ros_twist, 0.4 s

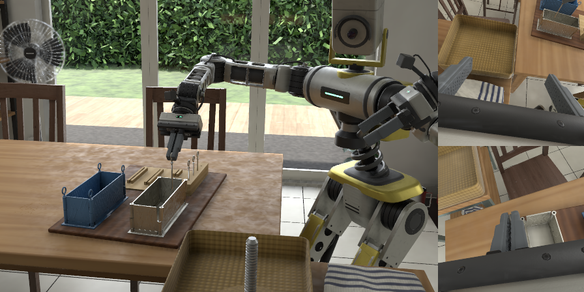R 568 -93 224, 52 57 -64, 74 -68 0, 3. L 339 357 367, 63 -48 -62, -63 -77 -4, 110. Base. Camera 1099 1088 635, -47 -83 -29, -87 49 1

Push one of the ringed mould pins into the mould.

right_twist: {linear: {x: 0.059, y: 0.077, z: -0.034}, angular: {x: 0.00, y: 0.00, z: 0.00}}
right_gripper: {position: 0.000}
left_twist: {linear: {x: 0.000, y: 0.000, z: 0.000}, angular: {x: 0.00, y: 0.00, z: 0.00}}
left_gripper: {position: 0.110}
cmd_vel: {linear: {x: 0.000, y: 0.000}, angular: {z: 0.000}}
